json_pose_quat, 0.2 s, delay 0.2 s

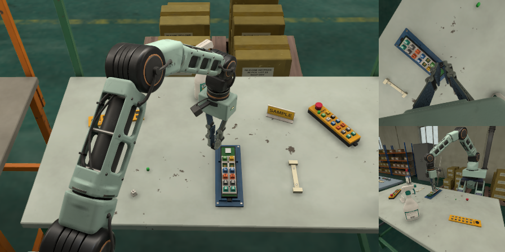R 531 -256 91, -10 4 -99, 52 85 -1, 11. Base. Camera -329 -241 1085, 68 5 -73, 4 -100 -3
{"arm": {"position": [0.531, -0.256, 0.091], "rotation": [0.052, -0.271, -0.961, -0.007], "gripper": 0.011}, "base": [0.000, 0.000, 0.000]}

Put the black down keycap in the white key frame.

{"arm": {"position": [0.497, -0.301, 0.081], "rotation": [0.071, -0.036, -0.997, 0.003], "gripper": 0.008}}
